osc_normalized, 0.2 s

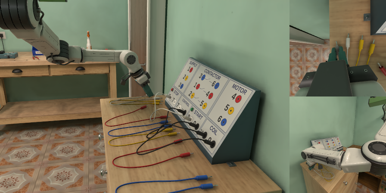R 833 360 24, 49 8 -87, 15 -99 0, 12. Base. Camera 544 -863 451, 20 92 -33, 98 -21 1

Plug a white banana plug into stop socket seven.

[-0.001, -0.023, 0.210, -0.007, 0.043, -0.014, 1.00, 0.000, 0.000, 0.000]
